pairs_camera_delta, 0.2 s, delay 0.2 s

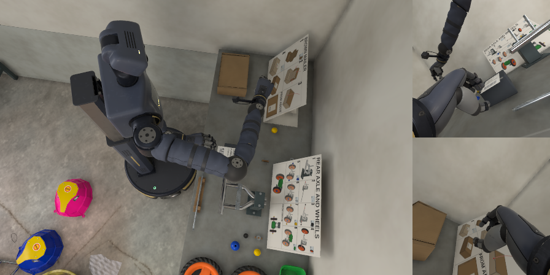R 268 -258 1307, 20 -23 95, 27 -92 -28, 17, tips 15 24 124, 15 69 125, 6 44 75, -10 41 66, -22 40 59. L 19 58 1369, 71 32 62, -69 18 70, 36, tips 15 -21 125, 21 -73 126, 4 -72 126, -13 -73 122, -27 -75 109. Base. Camera 1386, 0 -35 -94

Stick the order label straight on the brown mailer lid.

R: position x=+0 y=-3 z=+1 grip=+1 thumb thumb_x=+0 thumb_y=+0 thumb_z=+0 index index_x=+0 index_y=-1 index_z=+0 middle middle_x=+0 middle_y=-1 middle_z=+0 ring ring_x=+0 ring_y=+0 ring_z=+0 little little_x=+0 little_y=+0 little_z=-1 | L: position x=+0 y=-2 z=+1 rotation rx=-0.1 ry=+0.0 rz=+0.0 thumb thumb_x=+0 thumb_y=+0 thumb_z=+0 index index_x=+0 index_y=+0 index_z=+0 middle middle_x=+0 middle_y=+0 middle_z=+0 ring ring_x=+0 ring_y=+0 ring_z=+0 little little_x=+0 little_y=+0 little_z=+0 | base forward=+0 left=+0 turn_left=-2.3
